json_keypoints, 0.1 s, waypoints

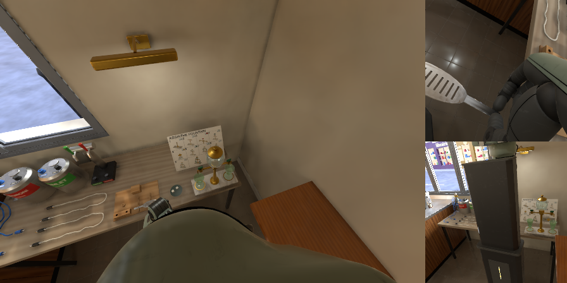R 323 199 134, -10 -28 -96, 20 94 -29, 0, tips 23 43 129, 25 67 131, 8 53 80, -13 50 70. Base. Head -18 50. Camera 103 -24 1042, 61 -20 -77, -31 -95 0
{"arm": {"points": [334.5, 232.4, 248.3, 321.0, 189.8, 136.4, 325.0, 208.5, 130.6], "thumb": [22.5, 42.6, 128.9], "index": [24.8, 67.1, 130.9], "middle": [8.0, 53.3, 79.8], "ring": [-13.4, 50.3, 70.1]}, "base": [0.0, 0.0, 0.000], "head": [-0.316, 0.872]}

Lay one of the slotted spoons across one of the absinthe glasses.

{"arm": {"points": [358.2, 215.4, 254.4, 335.4, 175.0, 143.2, 343.7, 192.2, 137.1], "thumb": [22.4, 46.5, 126.7], "index": [25.5, 63.4, 129.0], "middle": [8.0, 53.3, 79.7], "ring": [-13.3, 49.4, 70.9]}, "base": [-0.1, 0.0, 0.000], "head": [-0.328, 0.884]}
